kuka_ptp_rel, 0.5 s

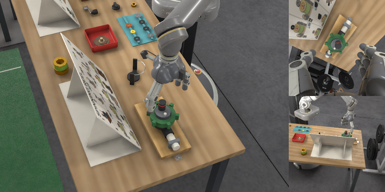R joints -36 50 -64 76 15 96 155, 691 4 194, 0 1 -100, -86 51 1, 134, tips 0 -79 176, 30 77 178, 0 78 178, -30 78 178. Torso joints 720. Camera 1629 29 1272, -65 -7 -76, -14 99 3

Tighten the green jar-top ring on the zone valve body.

END
